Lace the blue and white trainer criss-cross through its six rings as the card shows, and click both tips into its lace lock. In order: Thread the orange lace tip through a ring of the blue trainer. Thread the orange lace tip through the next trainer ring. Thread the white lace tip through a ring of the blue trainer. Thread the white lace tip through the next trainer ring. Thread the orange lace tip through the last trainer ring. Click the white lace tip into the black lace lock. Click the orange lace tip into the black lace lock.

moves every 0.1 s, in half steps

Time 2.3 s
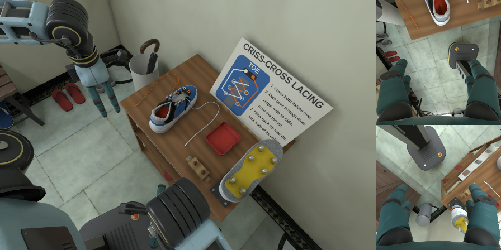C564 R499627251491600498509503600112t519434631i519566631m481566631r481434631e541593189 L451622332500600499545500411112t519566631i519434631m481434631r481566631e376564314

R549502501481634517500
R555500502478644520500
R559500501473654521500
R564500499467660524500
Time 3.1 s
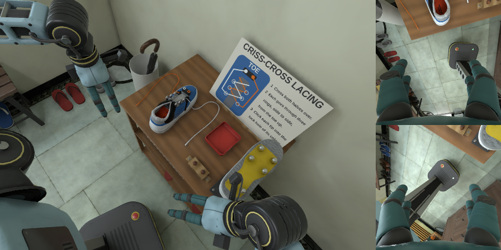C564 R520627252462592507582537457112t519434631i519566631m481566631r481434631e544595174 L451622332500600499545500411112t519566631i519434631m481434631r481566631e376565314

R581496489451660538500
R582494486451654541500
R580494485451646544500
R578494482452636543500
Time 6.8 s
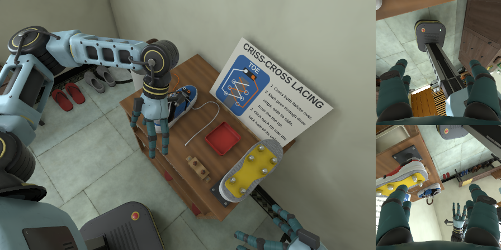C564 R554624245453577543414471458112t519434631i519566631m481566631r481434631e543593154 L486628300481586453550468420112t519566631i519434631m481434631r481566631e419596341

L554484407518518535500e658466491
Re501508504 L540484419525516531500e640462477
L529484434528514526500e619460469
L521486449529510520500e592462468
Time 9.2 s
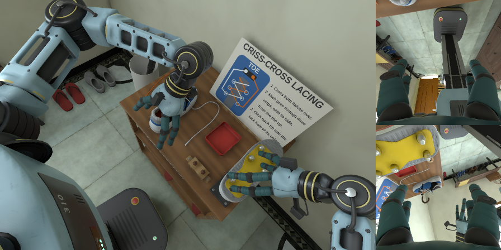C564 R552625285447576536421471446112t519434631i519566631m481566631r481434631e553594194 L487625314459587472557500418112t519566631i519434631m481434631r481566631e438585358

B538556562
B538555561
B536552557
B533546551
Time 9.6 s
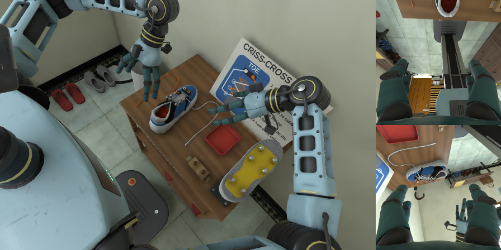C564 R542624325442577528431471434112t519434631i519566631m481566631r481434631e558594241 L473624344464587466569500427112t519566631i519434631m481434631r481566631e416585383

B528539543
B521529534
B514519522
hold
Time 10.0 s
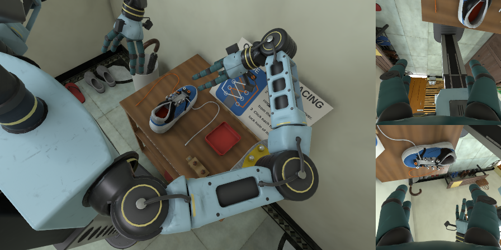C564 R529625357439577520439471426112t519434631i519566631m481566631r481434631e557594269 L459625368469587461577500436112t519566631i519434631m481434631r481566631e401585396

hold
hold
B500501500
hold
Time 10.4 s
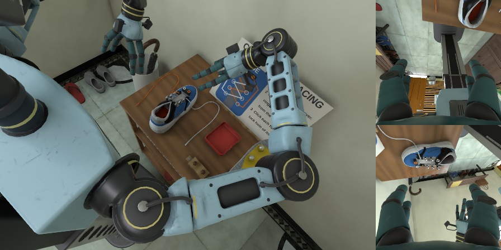C564 R530624356439576520439471426112t519434631i519566631m481566631r481434631e556594270 L459624366468587462577500436112t519566631i519434631m481434631r481566631e400585397

hold
hold
hold
hold
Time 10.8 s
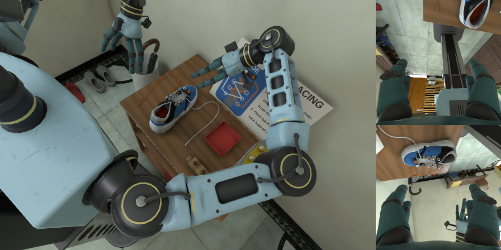C564 R529624357439577520439471426112t519434631i519566631m481566631r481434631e556594270 L458624368468587461577500436112t519566631i519434631m481434631r481566631e400585397

hold
hold
hold
hold
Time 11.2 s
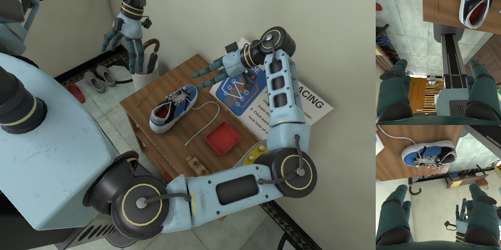C564 R529624357439577520439471426112t519434631i519566631m481566631r481434631e556594270 L459624368468587462577500436112t519566631i519434631m481434631r481566631e400585397

hold
hold
hold
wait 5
R497506497t500512500i500488500m500488500r500512500 L499508499t500488500i500512500m500512500r500488500
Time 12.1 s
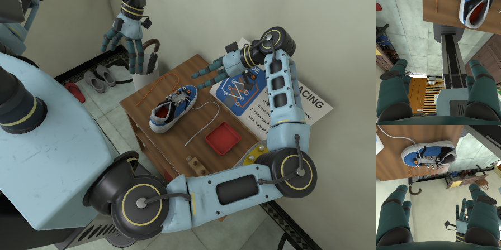C564 R529624357439577520439471426112t519434631i519566631m481566631r481434631e556594270 L459624368468587462577500436112t519566631i519434631m481434631r481566631e400585397

R499512499 L499520499
R499522499t500511500i500489500m500489500r500511500 L499532499t500489500i500511500m500511500r500489500
R499526499t500510499i500490499m500490499r500510499 L499540499t500489499i500510499m500510499r500490499
R499530499t500511498i500490499m500489499r500511499 L499546499t500489499i500511500m500511500r500489500
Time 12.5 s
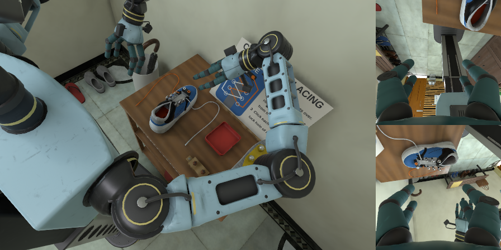C564 R529628357439577520439471426085t519450631i519551631m481551631r481449631e556596270 L459630368468587461577500436085t519550631i519448631m481448631r481552631e400587397

R499532499t500511494i500489496m500489496r500511496 L499548499t500489494i500511496m500511496r500489496
R499532499t500514486i500488489m500488489r500512489 L499548499t500486486i500512489m500512489r500488489
R497532500t500516483i500483482m500483482r500517482 L499548499t500484483i500515484m500515484r500485484
R499532499t500513486i500485484m500485484r500515484 L499548499t500487486i500515484m500515484r500485484
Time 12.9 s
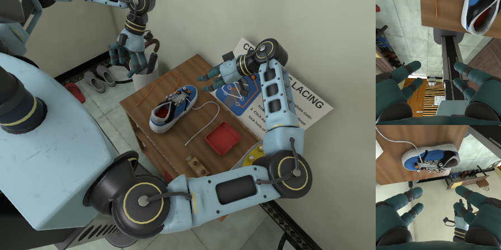C564 R529634357439576520439471426050t519469616i519534620m481534620r481466620e556598270 L459638368468587461577500436051t519532617i519464621m481464621r481536621e400590397

R499532499t500509490i500489487m500489487r500511487 L499548499t500491490i500512487m500512487r500488487
R499530499t500508495i500491492m500492492r500508492 L499548499t500492494i500509491m500509491r500491491
R499530499t500509497i500492495m500492495r500508495 L499548499t500491497i500508495m500508495r500492495
R499532499t500510499i500490498m500490498r500510498 L499548499t500490499i500509497m500509497r500491497
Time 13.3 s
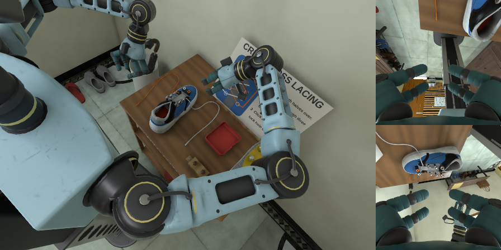C564 R529639357439576520439471426028t519479609i519523610m481523609r481477609e556600270 L459647368468586461577500436029t519521609i519476610m481476610r481524610e400594397

R499532499t500505499i500491499m500490499r500510499 L497548500t500495500i500510499m500510499r500490499
R499532499t500504500i500495500m500495500r500505500 L499546499t500496500i500506500m500506500r500494500
R499532499t500501499i500498499m500498499r500502499 L499546499t500499500i500503500m500503500r500497500
R499530499t500505497i500494496m500495496r500505496 L499546499t500496499i500503498m500503498r500497498
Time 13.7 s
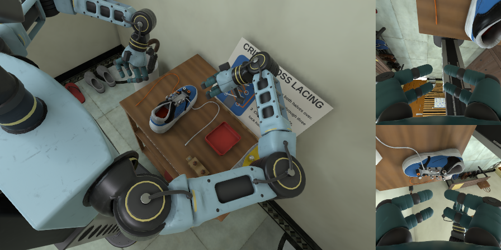C564 R529645357439576520439471426016t519484609i519517609m481517609r481483609e556602270 L459655368468586461577500436017t519516609i519483609m481483609r481517609e401597397

R497532497t500501499i500497498m500497498r500503498 L499548499t500499500i500501500m500501500r500499500e507510499
R497532497t500503498i500494497m500494497r500507497 L499548499t500498499i500504498m500504498r500496498e504512499
R499532499t500498502i500502502m500502502r500498502 L499548499t500501501i500501501m500501501r500499501
R499530499t500499502i500502502m500502502r500498502 L499546499
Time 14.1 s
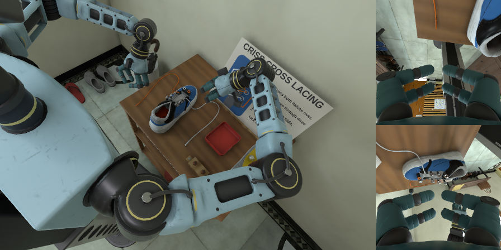C564 R529651357439576520439471426011t519486608i519513607m481513607r481487607e555604270 L459663368468587461577500436013t519514609i519486608m481486608r481514608e401600397

R499530499 L499548499i500499501m500499501r500501501
R499532499 L497546500
R499532499 L499548499
R499532499m500500501r500500501 L499546499
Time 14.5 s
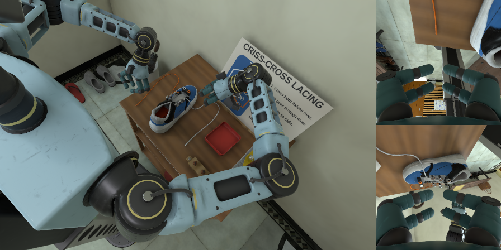C564 R529656357439576520439471426014t519485609i519515609m481515608r481485608e555607270 L459672368468587461577500436014t519515610i519485609m481485609r481515609e402603396

R499532499 L499548499
R499530499 L499548499
R499530499 L497548500
R497530497 L499548499
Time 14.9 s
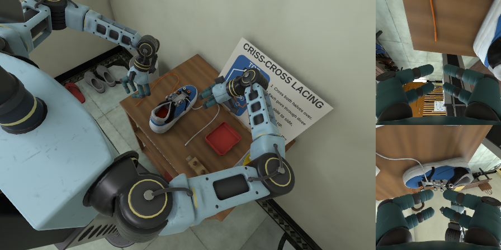C564 R529662357439576520439471426014t519485609i519515609m481515609r481485609e554609271 L459680368468586461577500436014t519515610i519485609m481485609r481515609e404607396

R499530499 L499546499
R499526499 L499540499
R499522499 L499532499
R497514497 L499520499
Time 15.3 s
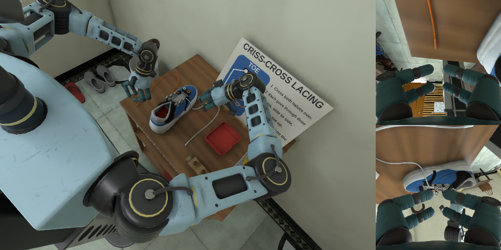C564 R529666357439576520439471426014t519485609i519515609m481515609r481485609e553611271 L459687368468586461577500436014t519515610i519485609m481485609r481515609e405610395

hold
R499500499 L499502499
hold
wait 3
R499498501
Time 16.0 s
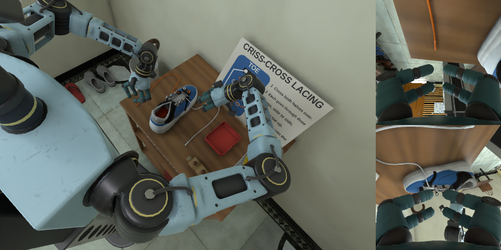C564 R529667357439577520439471426014t519485609i519515609m481515609r481485609e553611271 L459688368468587462577500436014t519515610i519485609m481485609r481515609e405611394

hold
hold
hold
L497506500
L497514500
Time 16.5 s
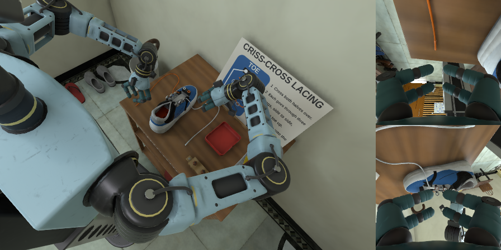C564 R529667358439577520439471426014t519485609i519515609m481515609r481485609e553611272 L459688368468587462577500436014t519515610i519485609m481485609r481515609e405611394

L496522501
L496524501
L496524501
L496524501
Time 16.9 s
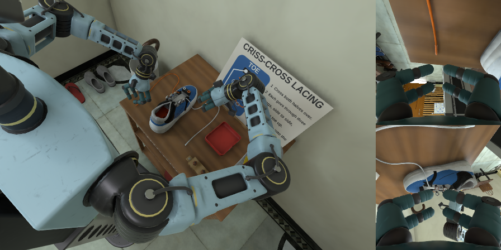C564 R529667358439577520439471426014t519485609i519515609m481515609r481485609e553611272 L458691368468587461577500436014t519515610i519485609m481485609r481515609e406613394

L494524500
L494524500
L496524501
L496524501
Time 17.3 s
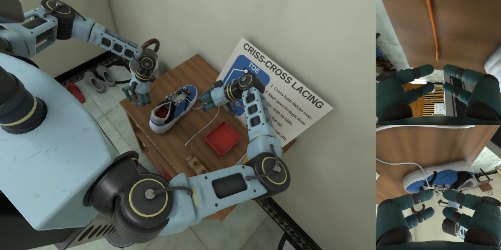C564 R529667358439577520439471426014t519485609i519515609m481515609r481485609e553611272 L458696368468587461577500436014t519515610i519485609m481485609r481515609e406614393

L496524501
L496524501500498500500
L497522500
L497518500
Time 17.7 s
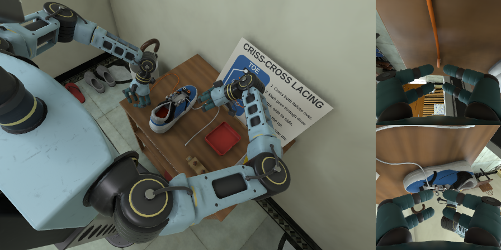C564 R529667358439577520439471426014t519485609i519515609m481515609r481485609e553611272 L457700369468586461578500437014t519515610i519485609m481485609r481515609e407616392

L499516499
L499514499
L499510499
hold
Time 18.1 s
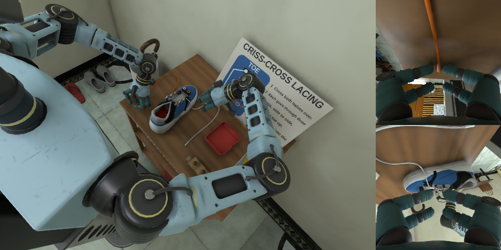C564 R529667358439577520439471426014t519485609i519515609m481515609r481485609e553611272 L457702369468587461578500437014t519515609i519485609m481485609r481515609e408617392

hold
hold
L500506503t500496501i500504501m500505500r500495500
L501502504
L503502506t500496501i500504501m500505500r500495500
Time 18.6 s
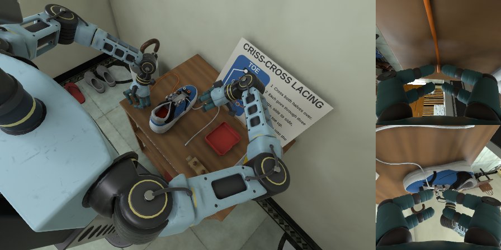C564 R529667358439576520439471426014t519485609i519515609m481515609r481485609e553611272 L457703369469587461578500437010t519513609i519486608m481487609r481513609e408617392

L503500503t500496501i500504501m500505500r500495500
Lt500495500i500505500m500505500r500495500
Lt500495500m500505500r500495500
Lt500496500i500505500m500504500r500496500
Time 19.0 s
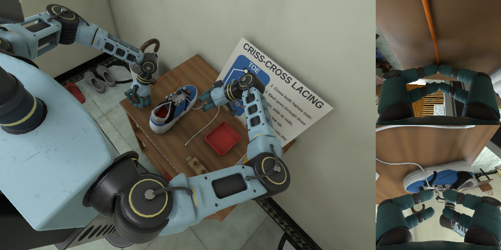C564 R529667358439577520439471426014t519485609i519515609m481515609r481485609e553611272 L458703370469587461578500437000t519506609i519492609m481493609r481507609e408617392

L496498498t500498499i500503499m500503498r500497498
Lt500497498i500505497m500506496r500494496
hold
Li500505497m500506496r500494496
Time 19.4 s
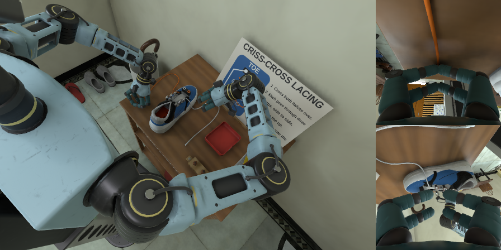C564 R529667358439577520439471426014t519485609i519515609m481515609r481485609e553611272 L458702370468587461578500437000t519505609i519494609m481494609r481506609e408617392

Lt500496497i500506496m500506495r500494495
Lm500507495r500493495
Li500507495
L499496499
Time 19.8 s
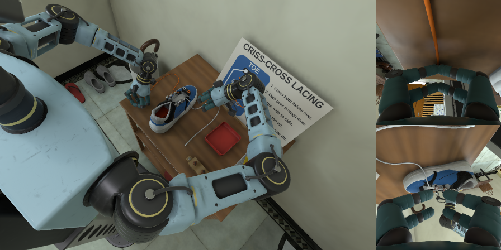C564 R529667358439577520439471426014t519485609i519515609m481515609r481485609e553611272 L458702370468587461578500437000t519505609i519494609m481494609r481506609e408617392

L499486499
L507474505500494500500
L518464514500484503500
L534458529498468507500
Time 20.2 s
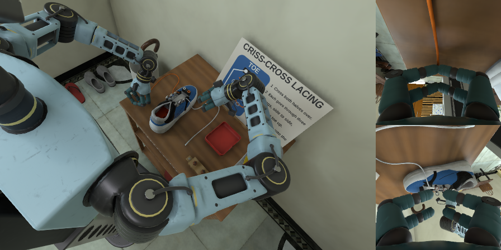C564 R529667358439577520439471426014t519485609i519515609m481515609r481485609e553611272 L458700370469587461579500438000t519505609i519494609m481494609r481506609e408616392

L547456541498454510500
L557454549498444513500
L561454553499440514500t500495496m500508494r500492494
L563454556501438513500t500494496i500509493m500510493r500490493
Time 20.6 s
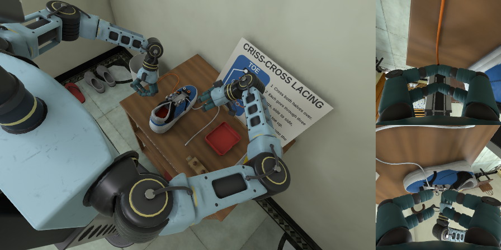C564 R529667358439577520439471426014t519485609i519515609m481515609r481485609e553611272 L467692377475584452592505461000t519505609i519494609m481494609r481506609e412614392

L563454556499438511500t500493495i500510492m500511492r500489492
L562456552499438511500t500492494i500512490m500512490r500488490
L564458545499438511500t500491493i500513489m500513489r500487489
L562462530501438513500t500491492i500514488m500514488r500486488
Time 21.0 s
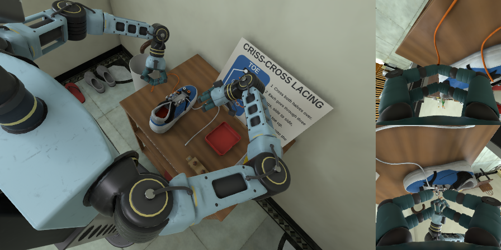C564 R529667358439577520439471426014t519485609i519515609m481515609r481485609e553611271 L480684387490582444599513501000t519505609i519494609m481495609r481505609e418613391

L559466515501438513500i500514487m500514487r500486487
L552472499498438513500
L550474487499438511500
R492510500 L549476480499438511500
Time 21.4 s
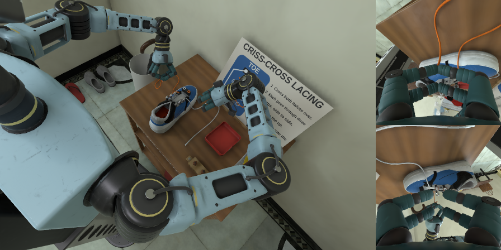C564 R530667358439577520439471426014t519485609i519515609m481515609r481485609e553611271 L489679389502582443592520532000t519505609i519494609m481495609r481505609e420611391

R480528505 L548478476499438511500
R468548510 L548480473498440513500
R465556512 L547484469497442511500
R462560512 L549492459498452510500
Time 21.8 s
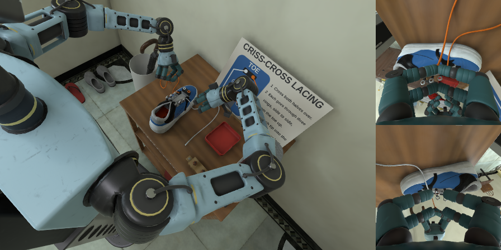C564 R526672359439576520439471426014t519485609i519515609m481515609r481485609e552614274 L498676385516583446573527563000t519505609i519494609m481495609r481505609e418610392

R462558512500498500500 L553500445
R468548510 L552504438
R480528505 L546506440t500492493i500513489m500513489r500487489
R492512500 L532506455t500494495i500509493m500509493r500491493
